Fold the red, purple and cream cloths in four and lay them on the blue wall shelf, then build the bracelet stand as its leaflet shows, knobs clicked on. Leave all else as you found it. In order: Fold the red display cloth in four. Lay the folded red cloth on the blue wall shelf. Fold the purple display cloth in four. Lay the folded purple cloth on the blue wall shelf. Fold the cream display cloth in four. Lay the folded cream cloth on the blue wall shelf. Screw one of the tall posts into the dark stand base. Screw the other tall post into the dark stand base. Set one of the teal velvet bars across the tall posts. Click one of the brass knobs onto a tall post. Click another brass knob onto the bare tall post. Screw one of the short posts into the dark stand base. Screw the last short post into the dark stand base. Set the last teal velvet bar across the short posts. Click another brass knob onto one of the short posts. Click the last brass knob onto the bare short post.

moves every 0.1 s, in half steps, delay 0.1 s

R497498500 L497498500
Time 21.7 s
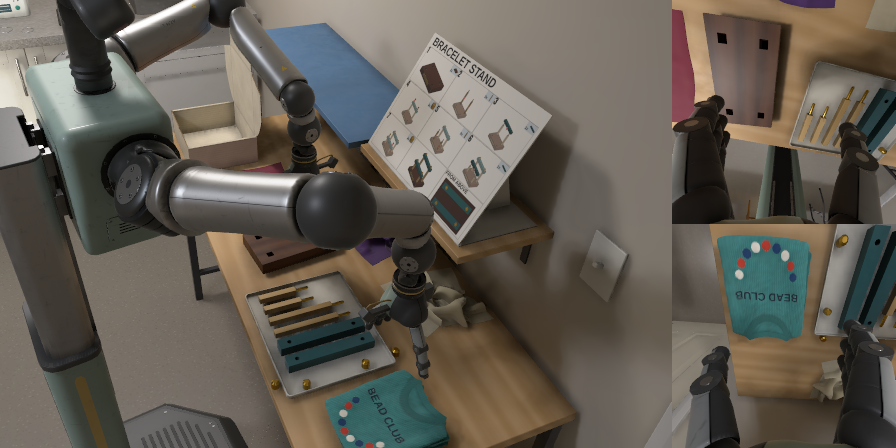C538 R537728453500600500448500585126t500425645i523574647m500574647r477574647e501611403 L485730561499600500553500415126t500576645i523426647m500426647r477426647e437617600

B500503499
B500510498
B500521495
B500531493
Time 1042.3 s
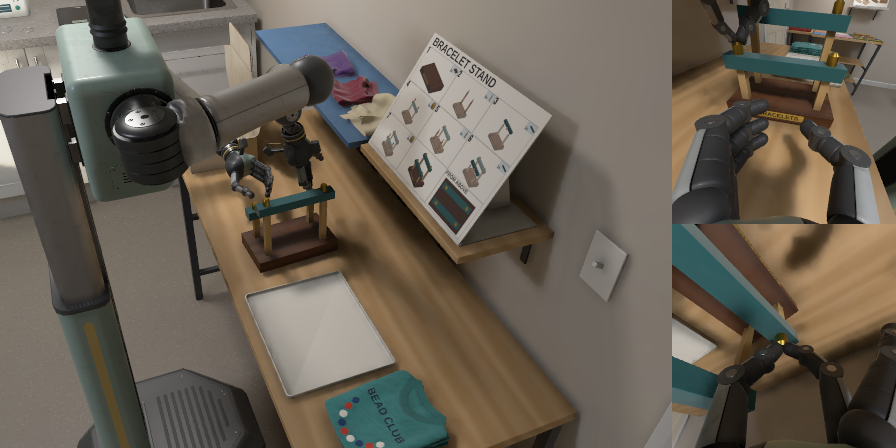C538 R485738601522597505512492599000t500490646i523602630m500506646r477602630e489631536 L450753616556526422419500442036t500528644i523474647m500474646r477474646e359671662

hold
R500526494
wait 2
Rt500501499m500500499
Rt500501498m500500498
R500524494m500501499
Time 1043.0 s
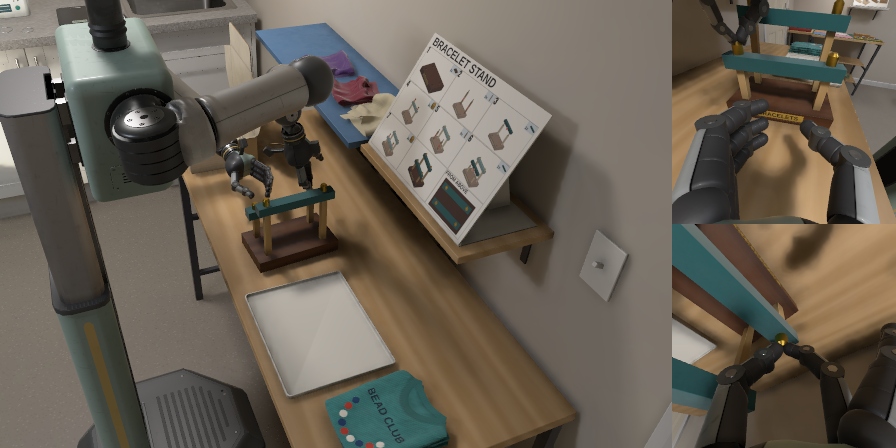C538 R485738601522597505512492599000t500490645i523602630m500507645r477602630e489632536 L450753616556526422419500442036t500528644i523474647m500474646r477474646e359671662

R498520496t500501499
R498516496
R498512496t500501499
R498506496m500500499
R498500496t500501499
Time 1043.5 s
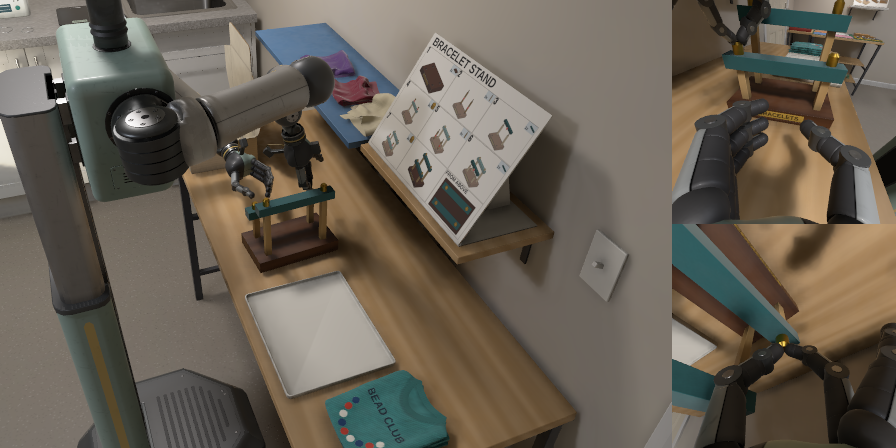C538 R485738601522597505512492599001t500490643i523602630m500509644r477602630e489632536 L450754616556526422419500442036t500528644i523474647m500474646r477474646e359671662

R498496496
R498492496
R498492496t500501499m500500499
R498492496
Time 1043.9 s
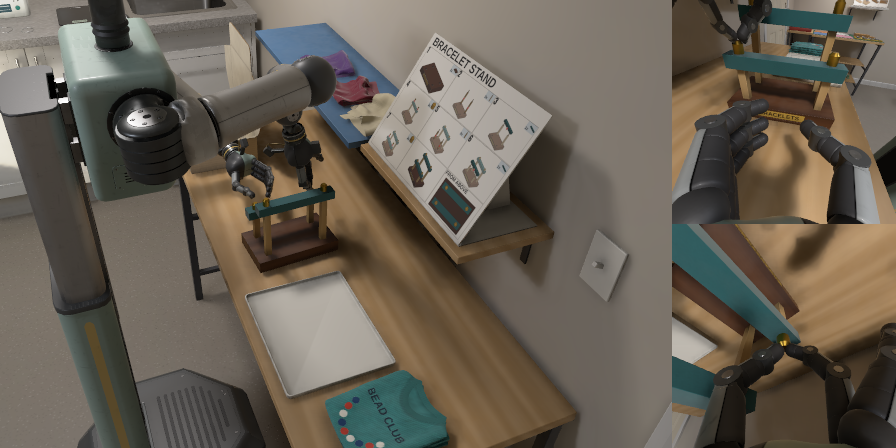C538 R485738601521598505512493599000t500491642i523602630m500509643r477602630e490631536 L451754616556526421419500442036t500528644i523474647m500474646r477474646e359671662

hold
Rt500500499
hold
hold
Rt500487504m500509503
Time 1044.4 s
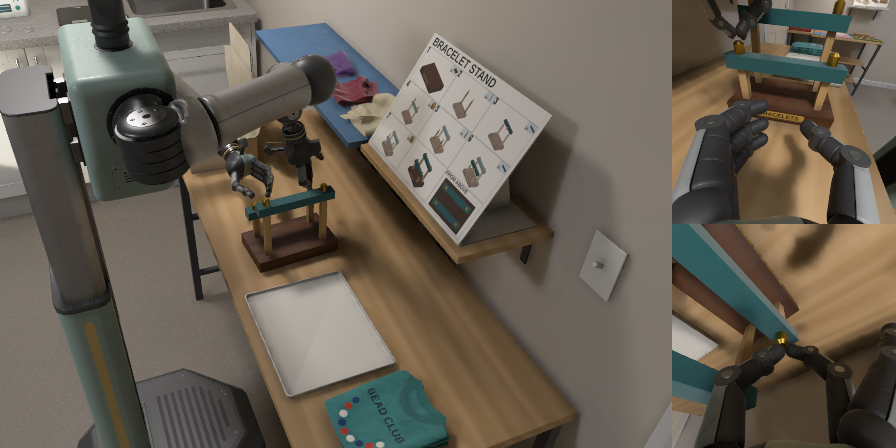C538 R485737601521598505512493599000t500492641i523602630m500509642r477602630e490631536 L451754616556526421419500442036t500528644i523474647m500474646r477474646e359671662

Rt500486504
Rt500487503m500509503
Rm500506502
hold
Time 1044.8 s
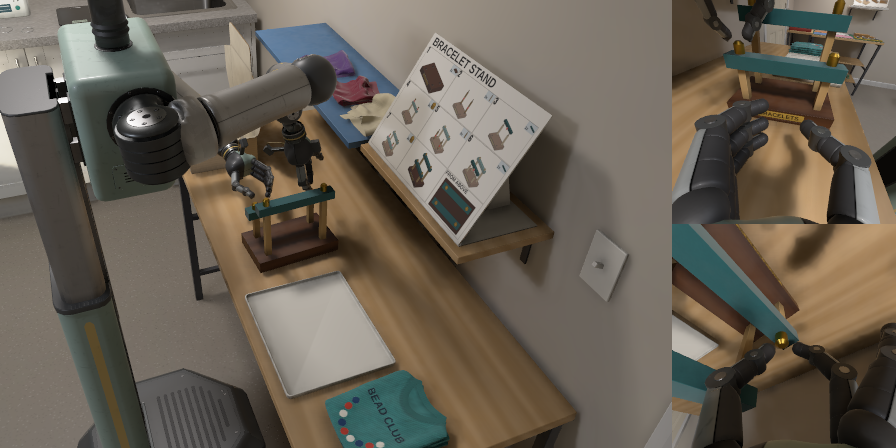C538 R485737601521598505512493599021t500479644i523602630m500518646r477602630e490631536 L451754616556526421419500442036t500528644i523474647m500474646r477474646e359671662

hold
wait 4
R500502497
R500508497497500500500
R498510496
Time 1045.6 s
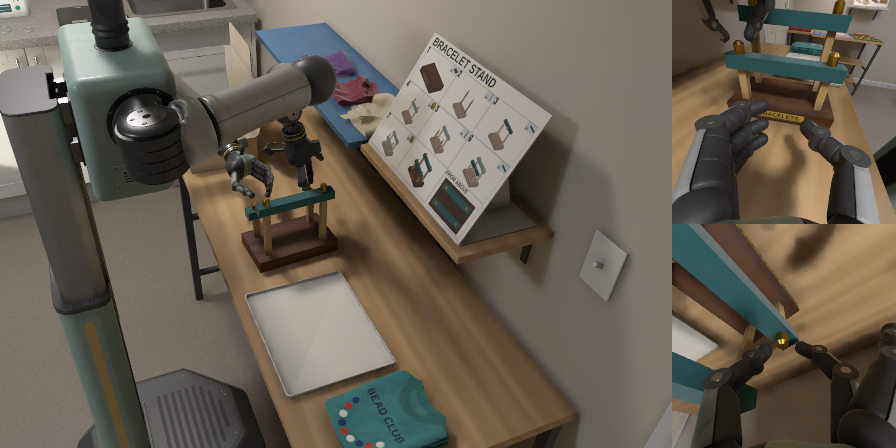C538 R485737601521598504512493599026t500477645i523602630m500521647r477602630e490631536 L451754616556526421419500442036t500528644i523474647m500474646r477474646e359671662

R498510496497500500500
R500510497
R500508497
R500504497499500499500
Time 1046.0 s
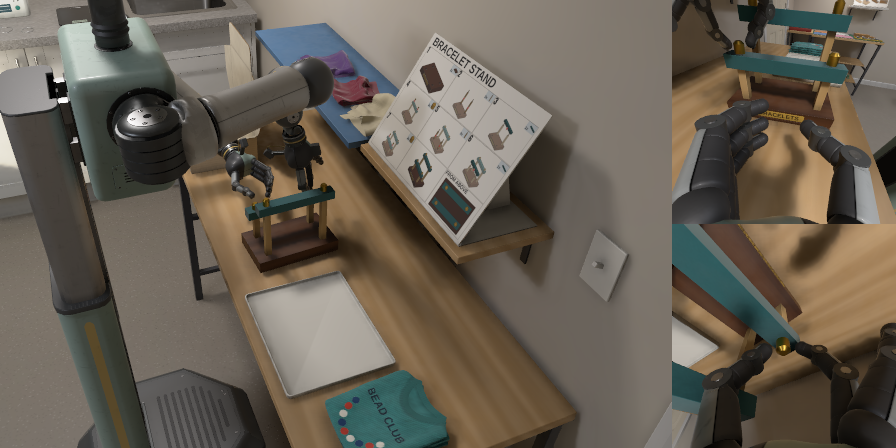C538 R485740601521598502512495599026t500477645i523602630m500521647r477602630e488633537 L451754616556526421419500442036t500528644i523474647m500474646r477474646e359671662

hold
hold
hold
Rt500510499m500492498
Rt500511498m500491497
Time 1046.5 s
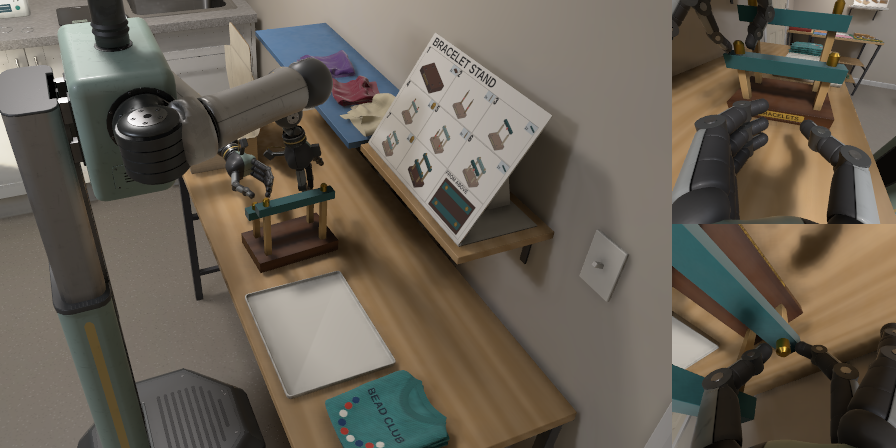C538 R485740601522598502512496599026t500477645i523602630m500521647r477602630e488633538 L451754616556526421419500442036t500528644i523474647m500474646r477474646e359671662

Rt500511498m500491497
Rt500511498m500492498
Rt500510498m500491497
hold
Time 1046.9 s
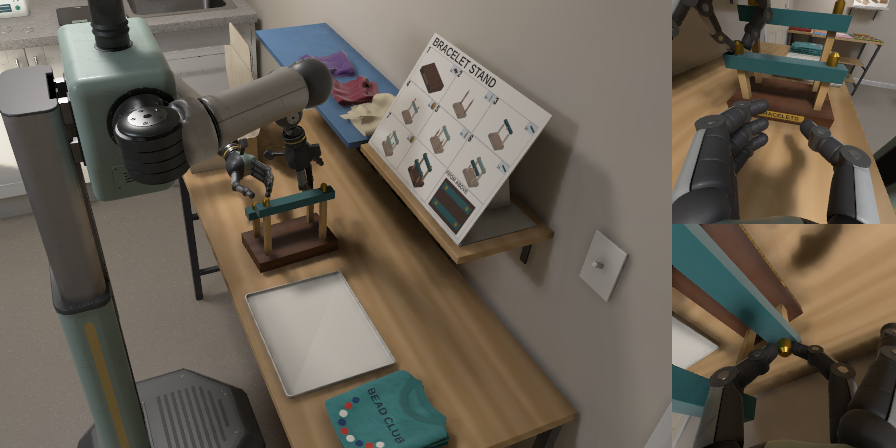C538 R485740601522598502512496599013t500485644i523602630m500516645r477602630e488633538 L451754616556526421419500442036t500528644i523474647m500474646r477474646e359671662

Rt500508498m500490496
hold
Rm500489496
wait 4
R498496496
R498494496
